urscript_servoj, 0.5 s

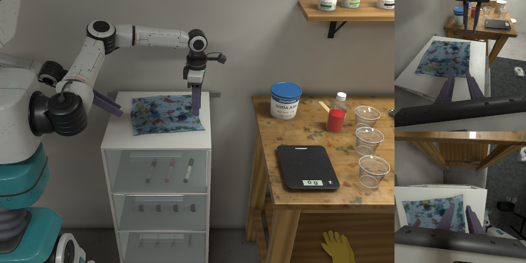R joints 106 4 101 80 72 82 16, 412 -572 306, 0 0 -100, -99 12 0, 36. L joints 94 -6 -101 90 -112 36 -137, 395 -291 309, 19 -72 -67, -94 -33 9, 36. Torso joints 361. Camera -826 -576 1095, 81 0 -58, 0 -100 0
servoj([1.8541, 0.0700, 1.7606, 1.3908, 1.2490, 1.4273, 0.2769]) # right
rq_move(184) # right
servoj([1.6461, -0.1065, -1.7578, 1.5771, -1.9548, 0.6262, -2.3917]) # left
rq_move(184) # left
set_torso([0.361])

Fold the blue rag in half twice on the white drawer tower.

servoj([1.7902, 0.1291, 1.8273, 1.2931, 1.2803, 1.3591, 0.0643]) # right
servoj([1.5251, -0.2505, -1.8606, 1.3069, -1.8616, 0.3487, -2.7594]) # left
